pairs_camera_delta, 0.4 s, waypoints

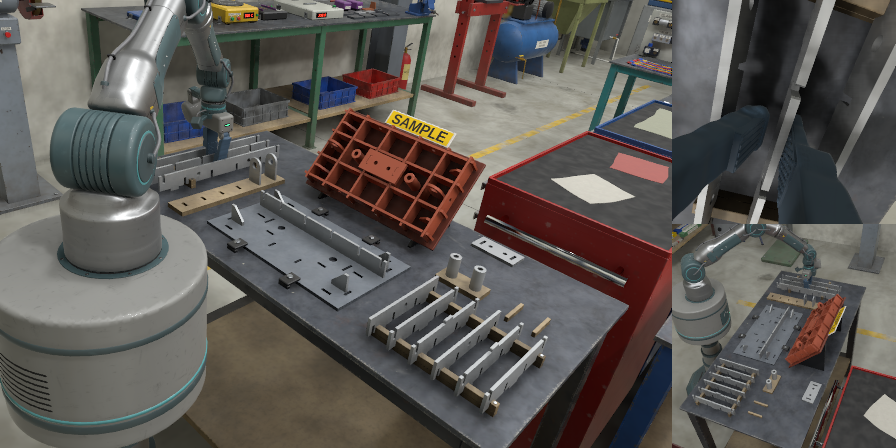R -341 -174 1603, -11 87 48, -73 -40 55, 15. Base. Camera 692, 12 -87 -49

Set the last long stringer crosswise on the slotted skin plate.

position x=+0 y=+0 z=+0 grip=-15 | base forward=+0 left=+0 turn_left=+0.0
